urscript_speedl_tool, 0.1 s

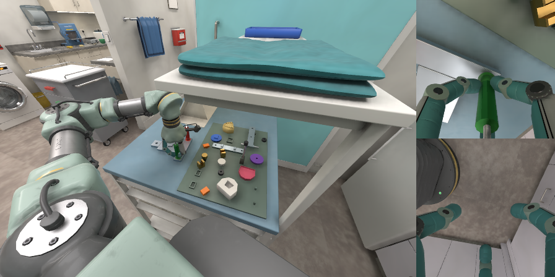R 482 421 -160, 0 100 0, 81 0 -59, 70, tips 0 -43 147, 38 22 147, -37 21 147. L -130 436 421, 0 100 0, 66 0 -75, 14, tips 0 15 145, 9 -9 144, -15 -5 146. Base. Head 34 40. Camera 478, 0 65 76, 100 0 0

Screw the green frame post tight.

speedl(in_tool([0.000, 0.000, 0.000, 0.00, 0.00, 0.00]), a=5) # right
rq_move(129) # right
set_thumb([0.000, 0.000, 0.000]) # right
set_index([0.000, 0.000, 0.000]) # right
set_middle([0.000, 0.000, 0.000]) # right
speedl(in_tool([-0.006, 0.002, 0.017, -0.01, -0.01, -4.05]), a=5) # left
rq_move(255) # left
set_thumb([0.000, 0.000, 0.000]) # left
set_index([0.000, 0.000, 0.000]) # left
set_middle([0.007, -0.018, 0.012]) # left
set_base([0.000, 0.000, 0.00])
set_head([0.00, 0.00])
